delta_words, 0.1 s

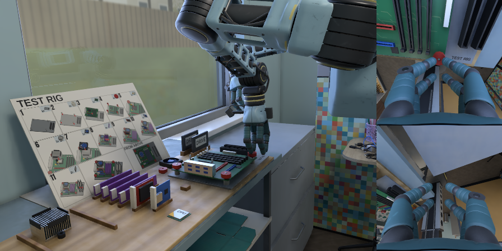R 223 209 1198, 20 93 -31, 84 0 55, 23, tips 19 -20 131, 19 19 131, -19 19 131, -19 -19 131. L 195 278 880, 6 100 -3, 46 0 89, 9, tips 19 12 131, 19 -13 130, -19 -13 131, -19 13 131. Base. Camera 342, -1 22 98, 100 5 0

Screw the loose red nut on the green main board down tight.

R away 1 tipaway 0 open 1t500500500i500500500m500500500r500501500 L left 8 down 4 near 8 cw 37 open 4t500503501i500499501m500500500r500500500 B500500500
